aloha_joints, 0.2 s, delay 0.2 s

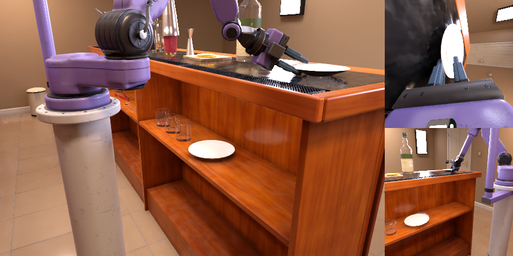R joints 54 -73 32 120 56 -44 65, 564 -71 1027, 83 -32 -46, 43 -17 89, 24. Camera -70 -632 1126, 45 83 -32, 88 -48 -2
[0.937, -1.272, 0.558, 2.103, 0.981, -0.766, 1.130, 0.26]

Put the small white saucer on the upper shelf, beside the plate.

[0.933, -1.254, 0.569, 2.080, 0.974, -0.754, 1.121, 0.25]
